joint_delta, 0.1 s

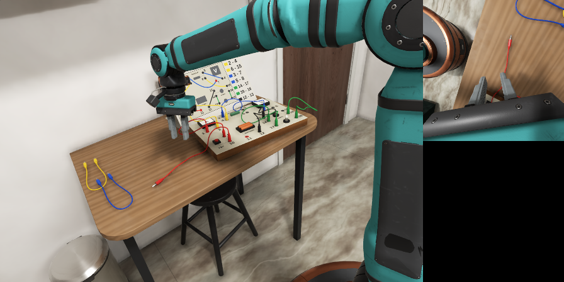R joints -37 1 104 8 76 66, 521 382 909, -10 9 -99, 51 86 3, 30. Base. Camera -186 347 1298, 85 -7 -52, -17 -97 -15

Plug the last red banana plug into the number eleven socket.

R503525530570464569500 B500500500
